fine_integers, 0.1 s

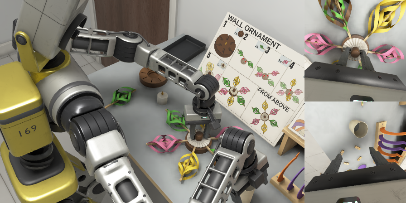R 373 -434 136, 27 -18 -95, 96 13 25, 84. L 431 -147 45, -1 0 -100, -89 45 0, 35. Base. Camera -127 -742 974, 38 61 -70, 85 -53 0
37333,-43384,13597,18783,20921,681,8400,43068,-14745,4549,16396,-26734,-30,3546,0,0,0

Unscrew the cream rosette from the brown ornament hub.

37330,-43394,13581,18785,20922,682,8400,43059,-14765,4541,9834,-29786,-49,3546,-3,0,0
